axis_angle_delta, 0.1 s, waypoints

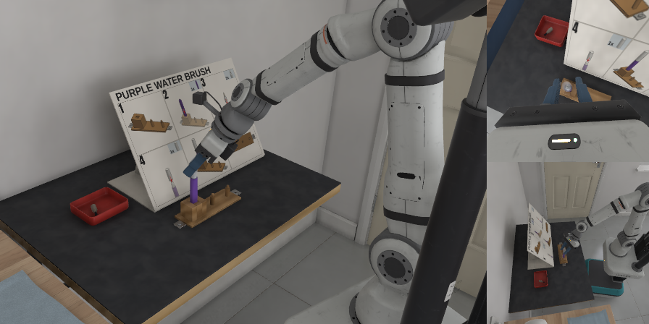R 529 182 137, 43 38 -82, 66 -75 0, 30. Camera -350 674 709, 71 -51 -48, -56 -83 5

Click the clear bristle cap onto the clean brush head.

position: -0.1 0.1 0.0; rotation: 0.83 -0.26 0.49 0.4; gripper: 4.2
